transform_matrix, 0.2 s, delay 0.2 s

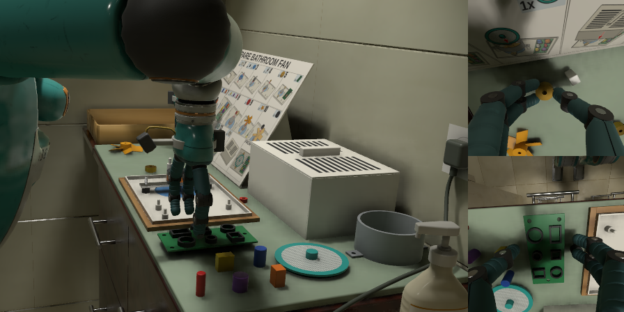R 355 -225 65, -1 0 -100, 0 100 0, 73, tips 0 -46 145, 12 45 147, -12 45 147. L 493 312 44, 0 0 -100, -21 -98 0, 17, tips 0 17 145, 12 -17 147, -12 -16 146. Base. Camera 128 -963 362, 36 90 -25, 93 -35 6
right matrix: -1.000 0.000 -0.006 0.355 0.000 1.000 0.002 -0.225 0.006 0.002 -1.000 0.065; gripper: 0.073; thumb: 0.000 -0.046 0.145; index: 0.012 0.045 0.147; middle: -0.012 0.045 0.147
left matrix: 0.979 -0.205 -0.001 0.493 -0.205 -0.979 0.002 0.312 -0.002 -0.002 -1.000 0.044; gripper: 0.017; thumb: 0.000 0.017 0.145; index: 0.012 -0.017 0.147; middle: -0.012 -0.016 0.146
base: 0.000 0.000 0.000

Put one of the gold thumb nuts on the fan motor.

right matrix: -1.000 0.000 -0.005 0.355 0.000 1.000 0.002 -0.225 0.005 0.002 -1.000 0.065; gripper: 0.074
left matrix: 0.989 -0.148 -0.004 0.487 -0.148 -0.989 0.000 0.241 -0.004 0.001 -1.000 0.083; gripper: 0.002; thumb: 0.000 0.011 0.143; index: 0.012 -0.011 0.145; middle: -0.012 -0.012 0.145
